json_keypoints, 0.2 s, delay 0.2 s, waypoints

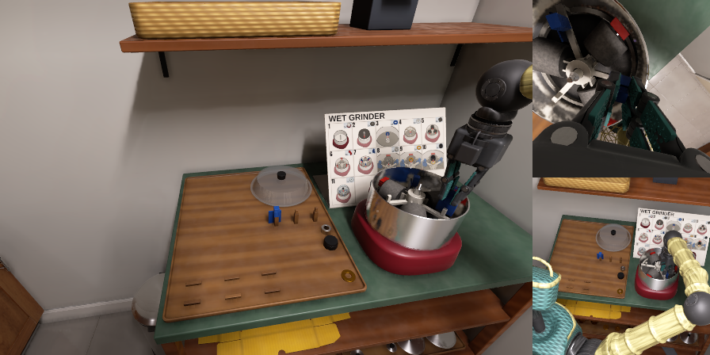R 657 -340 208, 0 0 -100, -72 -69 0, 14. Base. Head 8 34. Camera 138 11 565, 82 11 -56, 14 -99 0
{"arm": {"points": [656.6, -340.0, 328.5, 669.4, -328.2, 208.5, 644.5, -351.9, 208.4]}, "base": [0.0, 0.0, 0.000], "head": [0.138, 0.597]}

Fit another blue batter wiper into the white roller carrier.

{"arm": {"points": [655.2, -337.7, 315.1, 662.9, -331.0, 195.1, 648.6, -344.9, 195.1]}, "base": [-0.4, 0.0, -0.001], "head": [0.136, 0.597]}
